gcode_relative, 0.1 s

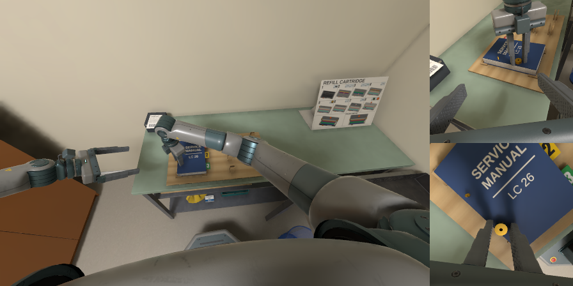R 546 121 55, 0 0 -100, -82 -57 0, 30. L 514 310 165, 40 -75 -53, -88 -47 0, 128. Base. Head -8 53. Camera 129 -7 737, 59 -9 -80, -14 -99 0

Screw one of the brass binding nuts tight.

T1 G91 G1 X-0.5 Y0.0 Z0.3 A0.1 B0.0 C11.9 S30.5
